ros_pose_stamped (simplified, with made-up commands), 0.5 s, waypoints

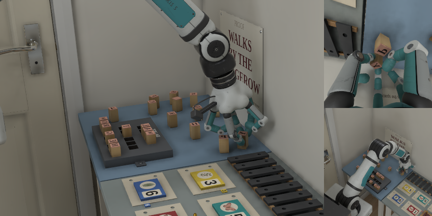R 718 -55 36, 32 2 -95, 68 69 24, 16, tips 0 -23 147, 26 -9 108, 7 10 147, -7 10 147, -26 -8 108. Camera 107 -1126 559, 33 88 -34, 93 -37 -6
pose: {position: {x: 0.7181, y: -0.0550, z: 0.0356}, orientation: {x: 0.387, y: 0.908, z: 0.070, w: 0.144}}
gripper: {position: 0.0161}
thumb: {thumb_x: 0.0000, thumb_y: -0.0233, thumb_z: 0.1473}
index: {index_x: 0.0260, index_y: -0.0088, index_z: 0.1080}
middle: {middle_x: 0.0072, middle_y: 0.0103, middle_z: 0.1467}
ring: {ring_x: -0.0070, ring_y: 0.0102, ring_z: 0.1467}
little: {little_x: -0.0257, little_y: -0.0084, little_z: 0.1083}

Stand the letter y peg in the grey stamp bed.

pose: {position: {x: 0.7109, y: -0.0512, z: 0.0879}, orientation: {x: 0.383, y: 0.909, z: 0.076, w: 0.147}}
gripper: {position: 0.0012}
thumb: {thumb_x: 0.0000, thumb_y: -0.0122, thumb_z: 0.1419}
index: {index_x: 0.0261, index_y: -0.0089, index_z: 0.1080}
middle: {middle_x: 0.0043, middle_y: 0.0034, middle_z: 0.1428}
ring: {ring_x: -0.0036, ring_y: 0.0021, ring_z: 0.1419}
little: {little_x: -0.0262, little_y: -0.0084, little_z: 0.1088}
